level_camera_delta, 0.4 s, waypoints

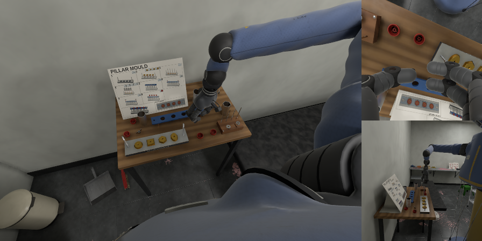R 91 623 484, -12 99 6, -83 -7 -55, 15, tips 0 -20 157, 15 18 159, -15 18 159. Head -22 53. Camera 785, 0 81 59, 100 0 0

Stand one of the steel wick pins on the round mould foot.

R560497515494561521505t500498502i500503501m500503501
